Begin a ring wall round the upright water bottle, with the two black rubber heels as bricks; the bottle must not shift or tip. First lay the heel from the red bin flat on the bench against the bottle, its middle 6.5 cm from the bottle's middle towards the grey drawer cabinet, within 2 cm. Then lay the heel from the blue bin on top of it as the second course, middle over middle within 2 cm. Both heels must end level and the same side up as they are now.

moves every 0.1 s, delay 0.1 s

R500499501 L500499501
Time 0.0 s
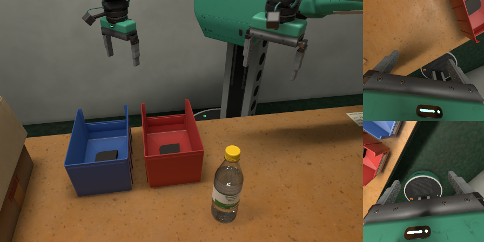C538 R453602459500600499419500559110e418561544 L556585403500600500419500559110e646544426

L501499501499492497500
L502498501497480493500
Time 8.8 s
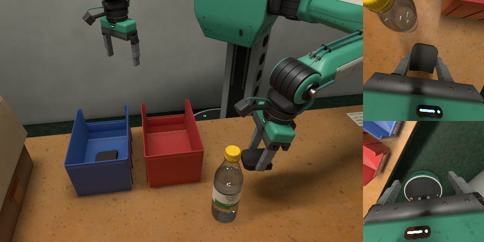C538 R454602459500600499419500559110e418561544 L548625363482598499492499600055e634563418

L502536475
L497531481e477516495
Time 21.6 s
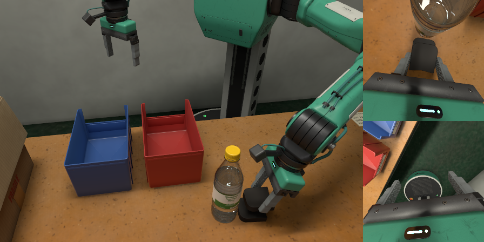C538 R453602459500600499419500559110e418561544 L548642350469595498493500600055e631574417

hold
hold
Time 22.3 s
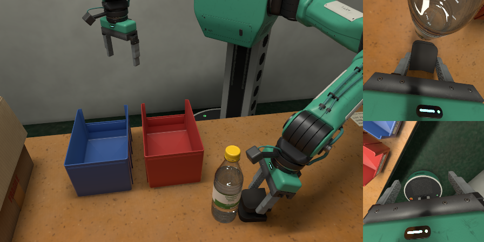C538 R453602459500600499419500559110e418561544 L546643350469595498493500600055e629574416

L497507501
L499505502
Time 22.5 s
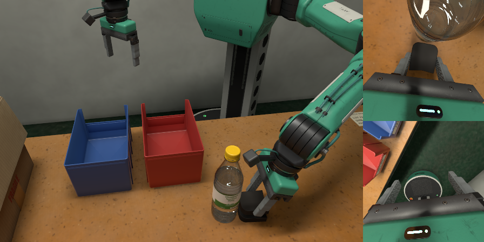C538 R453602459500600499419500559110e418561544 L545645350469595498493500600055e627575416

L500503502
L500502501
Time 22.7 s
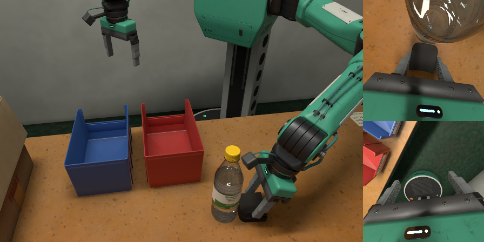C538 R453602459500600499419500559110e418561544 L545647350469595498493500600055e627576416

L500501501
hold
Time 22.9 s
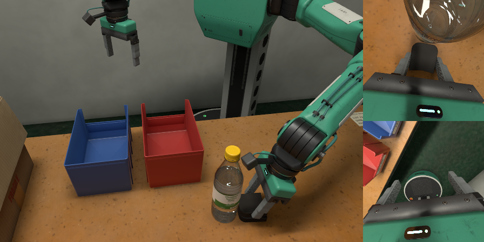C538 R453602459500600499419500559110e418561544 L545647350469595498493500600055e627576416

L500501501
hold
L500499501
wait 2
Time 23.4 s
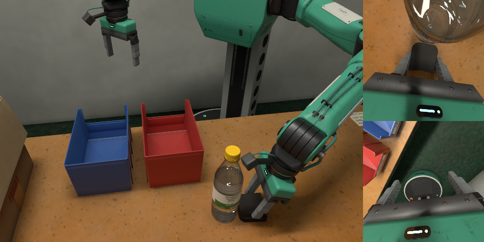C538 R453602459500600499419500559110e418561544 L545647350470595498493500600056e627576416

hold
L500498501
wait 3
L500499502500500500530
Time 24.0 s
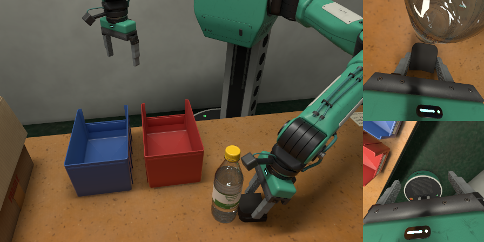C538 R453602459500600499419500559110e418561544 L545647350469595498493500600055e627576416

hold
L500500501
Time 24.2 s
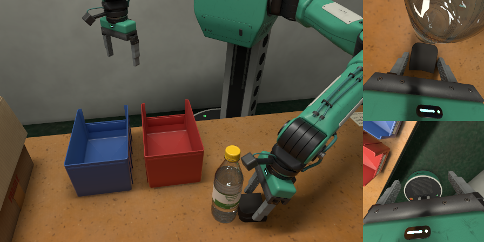C538 R453602459500600499419500559110e418561544 L545647350469595498493500600077e627576416

L500500501499500500500
hold
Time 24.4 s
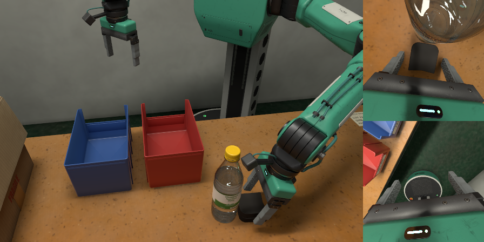C538 R453602459500600499419500559110e418561544 L545648350469595498493500600085e627576416

hold
L500497501
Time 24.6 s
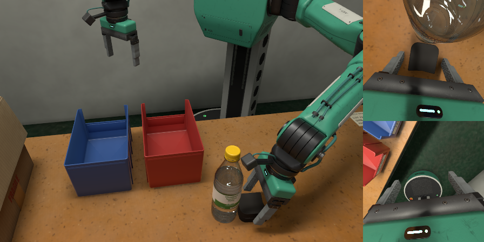C538 R453602459500600499419500559110e418561544 L545648350469595497493500600085e627576416

L502490502
L505479504
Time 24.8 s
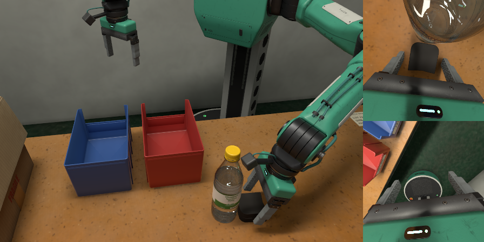C538 R453602459500600499419500559110e418561544 L545647350469595497493500600085e627576416

L510468508
L515461514
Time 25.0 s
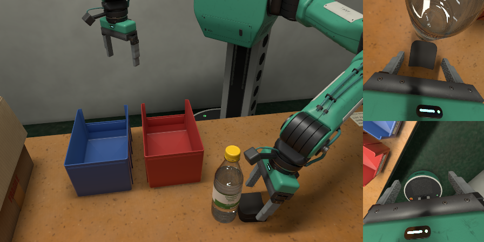C538 R453602459500600499419500559110e418561544 L546642351469595497493500600085e629575416

L520461519e526483507
L523464522
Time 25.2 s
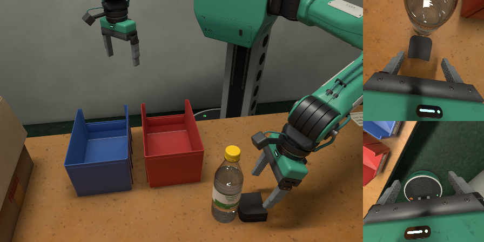C538 R453602459500600499419500559110e418561544 L550634354469595497492501600085e634572418

L523469522
L521475521
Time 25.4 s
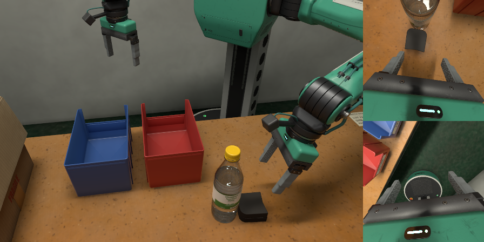C538 R453602459500600499419500559110e418561544 L555627358469595497492501600085e641568420

L518481518
L514486514
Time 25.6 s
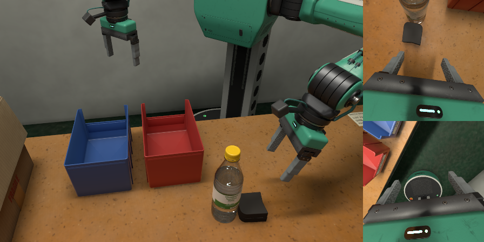C538 R453602459500600499419500559110e418561544 L559623362469595497492501600085e648567422

L509492509
hold
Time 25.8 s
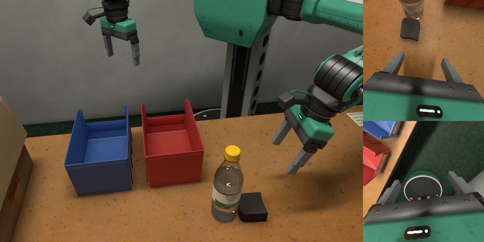C538 R453602459500600499419500559110e418561544 L562620365469595497492501600085e652566424

hold
hold
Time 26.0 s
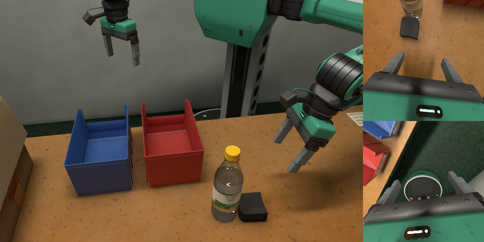C538 R453602459500600499419500559110e418561544 L563620365469595497492500600085e653566425

hold
hold
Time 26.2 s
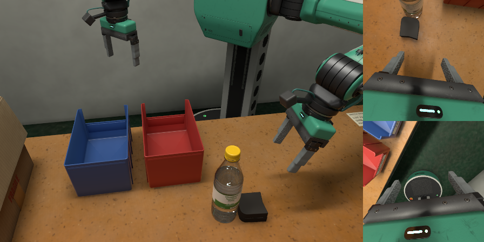C538 R453602459500600499419500559110e418561544 L562620365469595497492500600085e653566425

hold
hold
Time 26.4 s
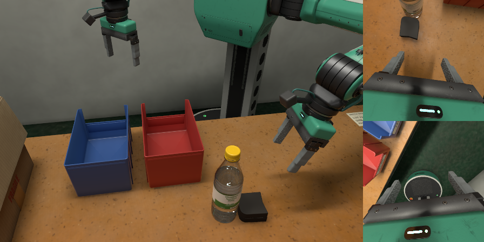C538 R453602459500600499419500559110e418561544 L563620365469595498493500600085e653566425

hold
hold
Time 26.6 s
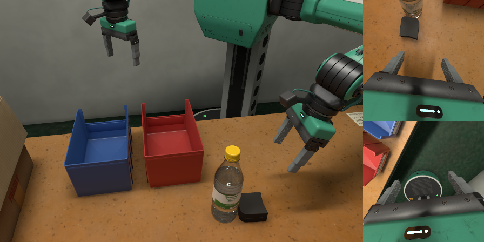C538 R453602459500600499419500559110e418561544 L563620365469595498493500600085e653566425

hold
hold
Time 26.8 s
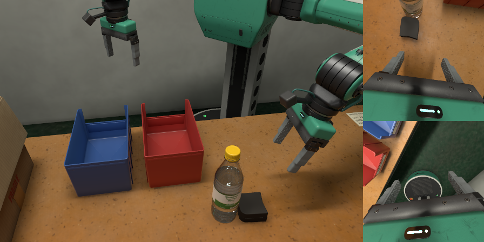C538 R453602459500600499419500559110e418561544 L562620365469595498493500600085e653566425

done
